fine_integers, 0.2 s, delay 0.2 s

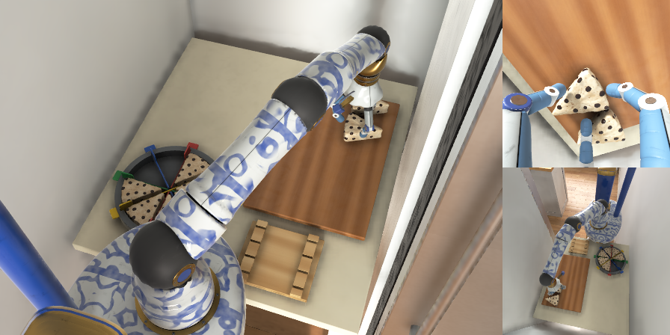R 648 -221 61, -1 0 -100, 84 55 -1, 63, tips 0 -40 147, 34 20 146, -34 20 146. Base. Camera -296 -298 1167, 54 21 -82, 32 -95 -3
64846,-22121,6063,-14903,-27560,31,6312,0,-3983,14669,3428,1975,14645,-3397,1972,14638,0,0,0

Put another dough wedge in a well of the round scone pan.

64898,-22091,4646,-14907,-27562,30,6384,0,-4011,14669,3474,1991,14645,-3424,2000,14636,-3,11,0
